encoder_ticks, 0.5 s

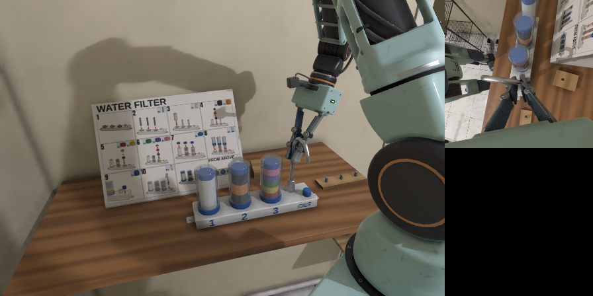R joints 13 33 -43 112 41 71 -161, 349 -215 1009, 6 42 -91, 99 -13 0, 9. Torso joints 414. Base. Camera 0 336 1367, 67 -58 -47, -68 -74 -5
2198,2421,1558,3317,2515,2853,214,9,414,0,0,2048

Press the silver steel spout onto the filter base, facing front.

2199,2422,1559,3317,2516,2853,213,30,414,0,0,2048
